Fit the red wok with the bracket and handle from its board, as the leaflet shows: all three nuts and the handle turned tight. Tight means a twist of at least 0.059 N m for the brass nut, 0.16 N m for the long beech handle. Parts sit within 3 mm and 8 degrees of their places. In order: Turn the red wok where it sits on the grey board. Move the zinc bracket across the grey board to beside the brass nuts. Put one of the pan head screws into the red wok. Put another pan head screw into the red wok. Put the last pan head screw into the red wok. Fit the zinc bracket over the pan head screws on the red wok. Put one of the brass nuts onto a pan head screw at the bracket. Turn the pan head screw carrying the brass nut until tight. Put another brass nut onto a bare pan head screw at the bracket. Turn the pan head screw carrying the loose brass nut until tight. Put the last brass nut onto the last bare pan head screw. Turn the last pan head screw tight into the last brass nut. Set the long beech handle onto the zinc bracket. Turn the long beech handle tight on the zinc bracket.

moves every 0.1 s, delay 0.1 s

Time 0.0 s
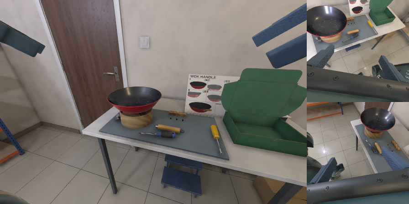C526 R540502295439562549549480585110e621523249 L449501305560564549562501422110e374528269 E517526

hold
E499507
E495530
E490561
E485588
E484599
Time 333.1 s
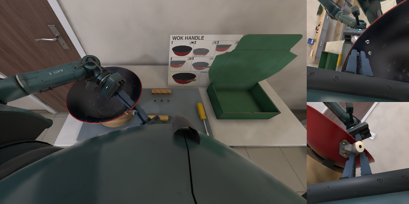C555 R480599313442454567570429512012e576611238 L478597314568553449440580502008e385559292 E512555

R519498493502500499500 L495496503
R527495487506502497500 L489493508498498501500
R523494487514504492500 L480491515491489507500
R515492490523507487503 L471490520483479513505
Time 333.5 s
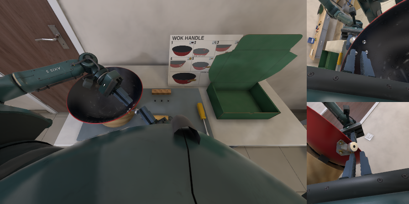C555 R489598309441452565567426506012e583609236 L475595316569552450438579497014e384558292 E512555

R509492492528508484500 L465490522477472516500
R508492493529508483504 L464491524474469518503
R508493493529508484500 L464492524473469518500
R509493493529509485500 L463492524473468518500
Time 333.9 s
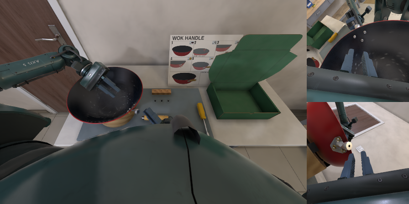C555 R493594306435443551546418467017e589606237 L460591326574555462434553447021e378551286 E512555

R508494493530509485500e512492510 L462493523473467518500
R508496493530508485503 L462493523473467517505
R507497493530507486500 L462494523473467517500
R507497493530507487500 L462494522474466517503
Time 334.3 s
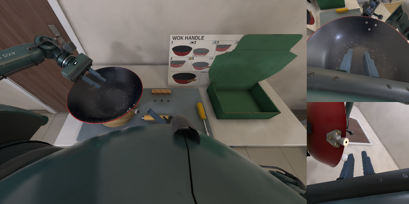C555 R497592303427440533522434428020e594603241 L444587336575562476463508407026e375545281 E512555

R507498494531508487500 L462495521474466516500
R507500495531508487503 L461496521474465516500
R506502496531507488500 L462498520475465516500
R506502496532506489500 L463501518475465516500
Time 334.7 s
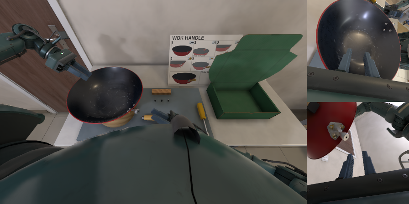C555 R500592300419444515502472404023e598599244 L427585345568572487516468407029e374542279 E512555

R506503497532506490500 L466505516474466515500
R506505498532506491504 L468508515474466514500
R505506499532505491500 L475509511479472512500
R505506500533505492500 L482508507485479509500
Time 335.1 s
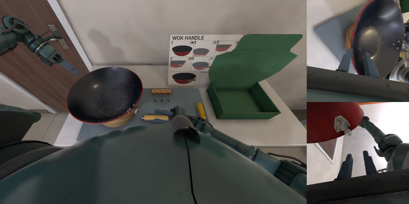C555 R502594299411454498492520402027e600597247 L412587352558581490564447444029e375543282 E512555

R505507500533505493500 L492505503492489505500
R504509500533504493503
R504509502533503494500
R504510503533502494500
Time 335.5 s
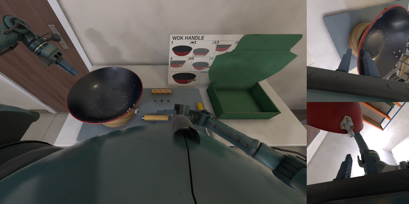C555 R504597299406469484491565425030e602594250 L409589353554584489574447459029e376544284 E512555

R503511503534502494500
R503511504534502495503
R503512505533501496500
R503512506534500496500
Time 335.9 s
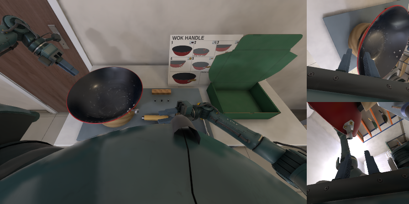C555 R506602300404487476496594466033e602592254 L409589353554584489574447459029e376543284 E512555

R503513507534500496500
R503513508534500496500
R503513509534499496500
R503514509534498495500
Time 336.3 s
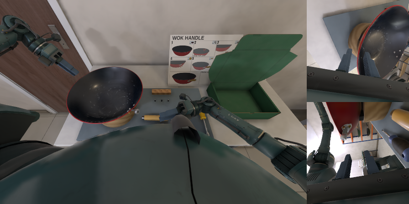C555 R507607304404507474502599517033e602591256 L409589353554584489574447459029e376543284 E512555

R503515510534498495500
R503514511533498496500
R503514511533498496500
R503514511534497495500
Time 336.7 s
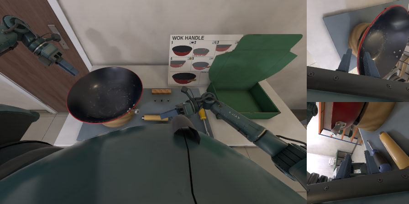C555 R508614308406525479507578563033e602590257 L409589353554584489574447459029e376543284 E512555

R503515512534497495500e503497500
R503514513534496495500
R503514513534496495500
R503513512533496495500
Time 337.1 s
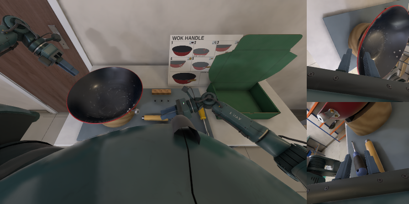C555 R510620314409540492508536593033e603589257 L409589353554584489574447459029e376544284 E512555

R503511510527497495500
R502507508519497497500
R501504504510498498500
hold
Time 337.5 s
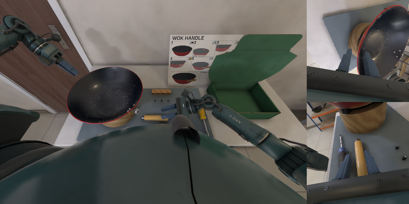C555 R511624318412547503504501600033e603590255 L409589353554584489574447459029e376544284 E512555

hold
hold
R494510500 L508508496500500500496
R488520500 L515517491501500499486
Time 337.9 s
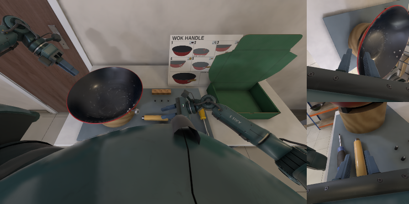C555 R511624318412547504504500600033e604590255 L410589353554584489574447459029e376544284 E512555

R487521499499501501500 L516520492
R490518499 L513518496
R491515499500500500500 L508511498
R493513500
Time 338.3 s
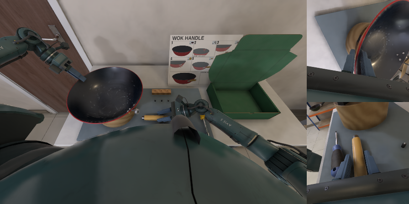C555 R506633318412547504505501600033e599594255 L416597350554583490574447459015e375544282 E512555

R495508500
hold
R500500500
R500500500500500500467 L500500500500500500485
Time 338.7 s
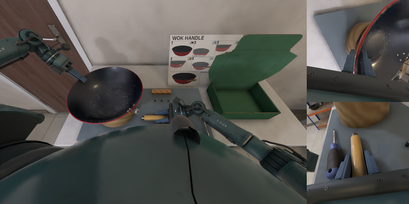C555 R504636318412547504504500600033e596595256 L416597350554583490574447459015e375544282 E512555

hold
hold
hold
hold
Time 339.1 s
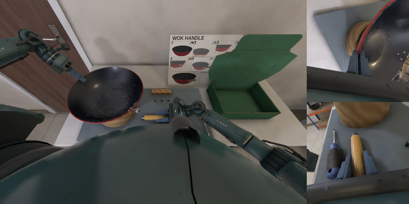C555 R504636318412547504504500600028e596595256 L416597350555583490573447458003e375544282 E512555

L499500498499496501500
L497500495499493501500
L495500491499490501500
L493500487499487501500
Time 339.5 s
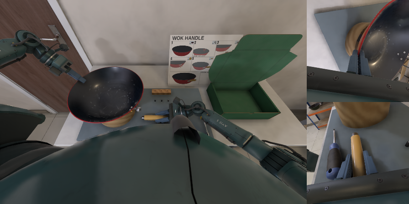C555 R504636318412547504504500600028e596595256 L415597348555583493575447462003e374543280 E512555

L493500486499486501500
L494500486499486501500
L495500486499486501500
L496500486499486500500
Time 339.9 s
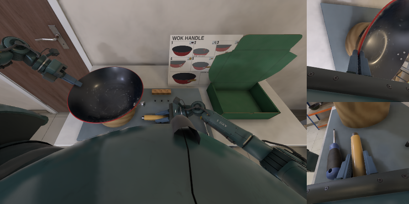C555 R504636318412547504504500600028e596595256 L413597342556583503581447476003e370537270 E512555

L496500485498487500500
L497499485498487501500e497489478
L498499488498490501500
L498500492499492500500
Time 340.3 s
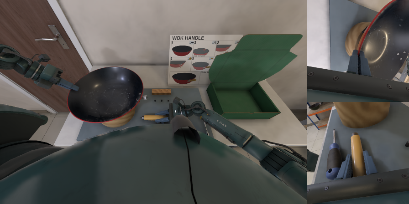C555 R504636318412547504504500600028e596595256 L412597336554583513584447491003e368530260 E512555

L499500496
hold
hold
hold
R503495500
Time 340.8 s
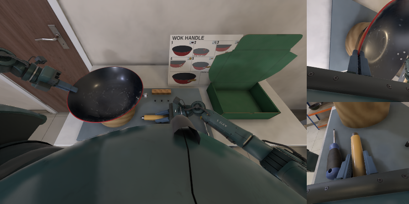C555 R504636318412547504504500600028e596595256 L412597334554583515584446495003e368529256 E512555

R505488500
R509476500501501498500
R513465499501501495500
R517455499502502492500
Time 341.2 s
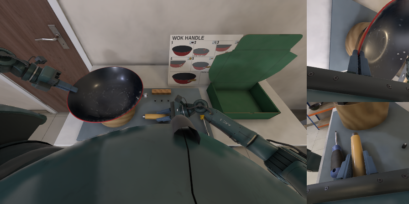C555 R506630318412548504505500600028e600593256 L412597334554583515584446495003e368529257 E512555

R519449498503503491500
R520446498504503490500
R519446497504504489500
R519447497505505489500
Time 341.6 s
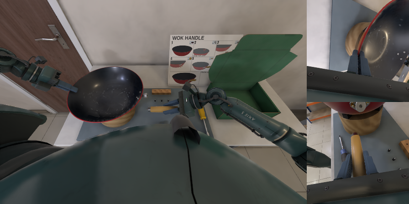C555 R514609316420559510509494599028e611581257 L412597334554583515584447495003e368529257 E512555

R518448497505506490500
R510460498504505492500
R501474500503504494500
R492491502502502497500
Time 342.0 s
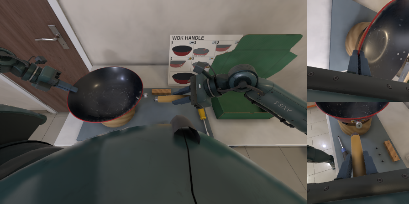C555 R521589315431569521515486598028e618568260 L412597334554583515584447495003e368529257 E512555

R489502503
R492504502500500500500
hold
hold
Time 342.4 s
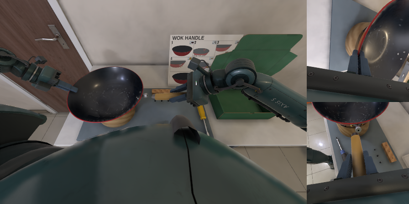C555 R517587316433571523517484597028e616568264 L412597334554583515584446495003e368529257 E512555

hold
R500502508500497500500
R499505516500494500500
R496506515500494499500
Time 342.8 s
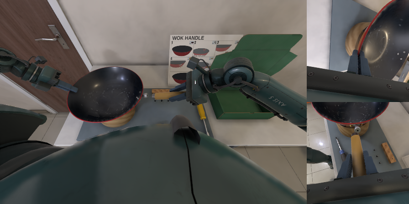C555 R517588318433571521514484598028e615568265 L412597334554583515584447495003e368529257 E512555

R494505509500497499500
R495502504
hold
R500500500
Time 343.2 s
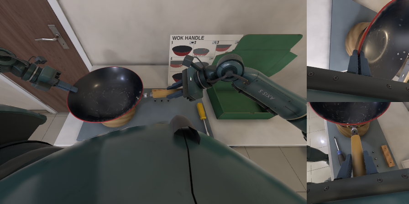C555 R515589321433572518509484598028e612569268 L412597334554583515584446495003e368529257 E512555

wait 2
R499500500
R498501500
R498501500500499500500
R498501500
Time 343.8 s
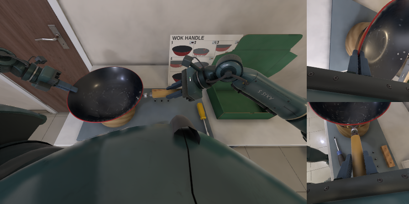C555 R515590321433572518509484598028e611569269 L412597334554583515584446495003e368529257 E512555

R498500501
R498500501
R498500500
R498501500
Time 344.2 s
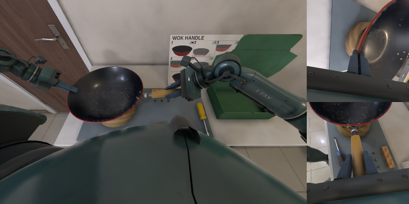C555 R514590322433572518509484598028e611569269 L412597334554583515584446495003e368529257 E512555

R498501500
R498501500
R498500500
R500500500 L500500500500500500500
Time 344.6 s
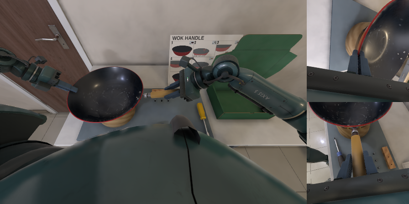C555 R513590322433572518509484598028e610569270 L411597334553583515584447495003e368529257 E512555

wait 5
R500500501
hold
R500500501499500500500
R499500500496501501500 L500500501
R499500500492502501500
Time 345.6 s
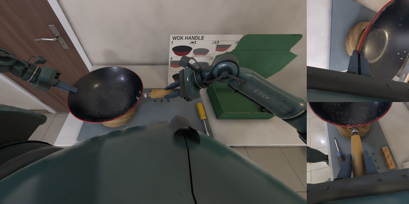C555 R513590322433572518509484598027e610569270 L411597334553583515585447494003e368529256 E512555

R499500500488504502500
R499501500484505502500
R499501500482506503500
R499501500482506503500
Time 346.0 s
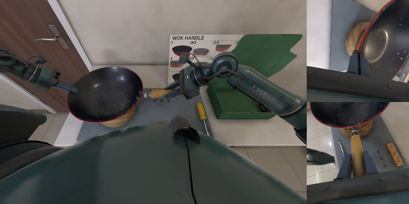C555 R513590322432572509515501599027e608569272 L411597334553583515585447494003e368529257 E512555

R499500500482505502500
R499500500483505502500
R499501500483506503500
R499501499482506503500
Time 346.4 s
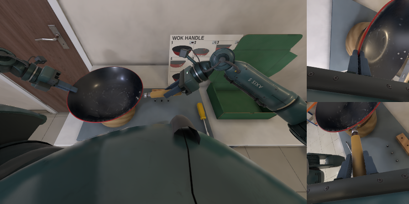C555 R513590322429571497523527594027e606569274 L411597334553583515585447494003e368529256 E512555

R499500500482506503500
R499500500482505502500
R499500500482505502500
R499501499482506503500
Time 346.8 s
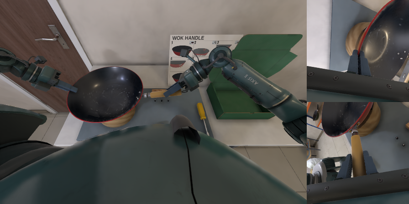C555 R513590322426566485529551581027e604570276 L411597334553583515585447494003e368529256 E512555

R499501499483506503500
R499500500483505503500
R499500500483505502500
R499500500482505502500
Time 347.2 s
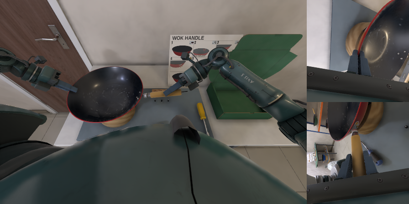C555 R513590322422557476533571562027e602572276 L411597334553583515585447494003e368529256 E512555

R499501500482506503500
R499501499483505503500
R499501500486504502500
R499500500490503501500
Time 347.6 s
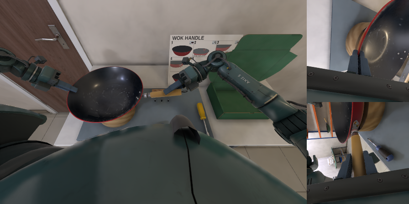C555 R513590322417547470535586539027e600574276 L411597334553583515585447494003e368529256 E512555

R500500500494501501500
R501500499
R502500499
R503500499
